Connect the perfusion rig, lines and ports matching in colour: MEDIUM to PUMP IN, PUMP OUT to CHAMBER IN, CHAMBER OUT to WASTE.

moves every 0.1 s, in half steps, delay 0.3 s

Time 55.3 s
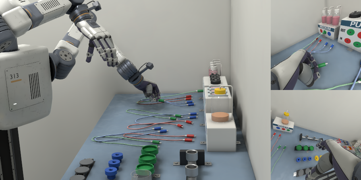C515 R467572610500600500578500437096t515488623i521606624m504606625r487607622l472604602e396541561 L516647747538591482458500409000t518463606i519447608m507456564r490458557l478459552e435557773

L559438479498486502500
L583472464498480504500e594516489
L594502455498478502500
L590530455498474502500t501496498i501504498
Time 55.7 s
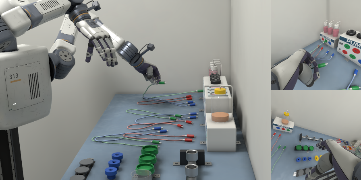C515 R466572610500600500578500437096t515488623i521606624m504606625r487607622l472604602e396541561 L519628747539591483462500407000t518463606i519447608m507455566r490458558l478459553e426547770

L576550459498472502500
L555574466498472502500
L537586474500474502500i500503498
L534582482500480500500t500496498
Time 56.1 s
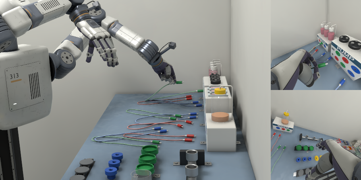C515 R467573610500600500578500437096t515488623i521606624m504606625r487607622l472604602e396541561 L538629739539591489479497402000t518463606i519447608m507455566r490458559l478459553e449555768

L538564487500488500500
L540542489500494500500
L535524492
L521512496
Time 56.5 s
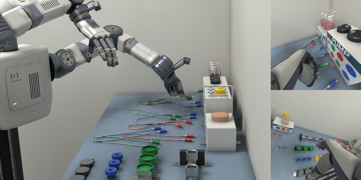C515 R467573610500600500578500437096t515488623i521606624m504606625r487607622l472604602e396541561 L547646734539592495495496400000t518463606i519447608m507455566r490458559l478459553e467575764

hold
L500498500
L500498500
hold
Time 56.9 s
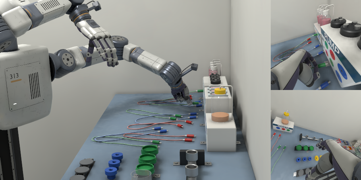C515 R467573610500600500578500437096t515488623i521606624m504606625r487607622l472604602e396541561 L552651733539592495497496400000t518463606i519447608m507455566r490458559l478459553e472587762

hold
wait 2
L508502501
L514502500
L514502500
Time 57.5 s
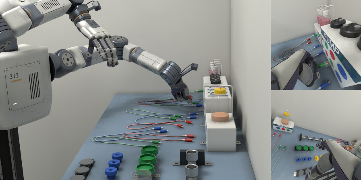C515 R467572610500600500578500437096t515488623i521606624m504606625r487607622l472604602e396541561 L553651733539592495497496400000t518463606i519447608m507455566r490458559l478459553e472587762

L512500499
L516500498
L519500496
L514500498
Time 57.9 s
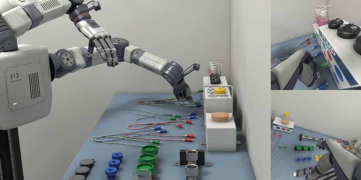C515 R467573610500600500578500437096t515488623i521606624m504606625r487607622l472604602e396541561 L555651733539592495497496400000t518463606i519447608m507455566r490458559l478459553e473589761

Li501504498
Lt502496498
Lt502495498i501505497m500500499r500500499l500500499
Lt502494497i501506497m500500498r499499498l500499499
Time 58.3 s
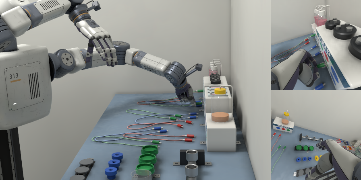C515 R466572610500600500578500437096t515488623i521606624m504606625r487607622l472604602e397541561 L557651733539592495497496400000t516463606i519447608m507455566r490458559l478459553e474593760

L504500500t502493497i501507496l500499498
L498500502m500500498r500499498
L486498502
L473498503500498500500
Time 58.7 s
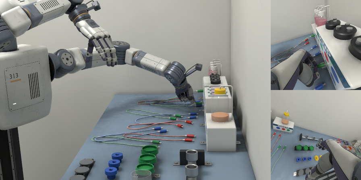C515 R466572610500600500578500437096t515488623i521606624m504606625r487607622l472604602e396541561 L557651733539592495497496400000t516462606i519447608m507455565r490458557l478459552e474592760

L478498501t502495498i501505498
Lt501497499i500503499m500500501r500500501l501500501
Lm499500502r500501502l501501502
Li501503498
